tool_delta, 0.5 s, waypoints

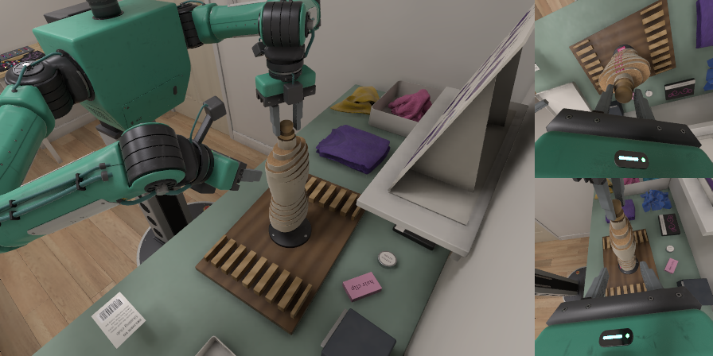R -77 383 433, 43 67 60, 82 0 -58, 59. L 15 381 563, -1 100 -1, 92 1 38, 38. Base. Camera 776, -5 69 73, 100 7 0

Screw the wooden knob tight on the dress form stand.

R500500500 L502503501500500461499 B500500500
